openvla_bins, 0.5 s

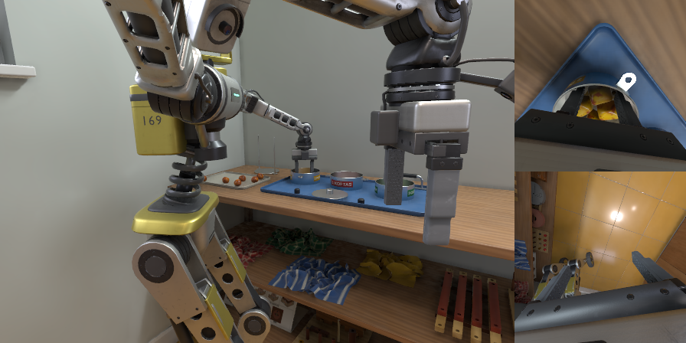R 175 45 343, 4 98 20, -10 21 -97, 110. L 216 15 1385, 3 98 21, 100 -2 -6, 53. Base. Camera 332, -4 -98 -20

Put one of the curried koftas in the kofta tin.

128 128 128 128 128 128 255 96 80 116 129 141 131 113 128 128 128
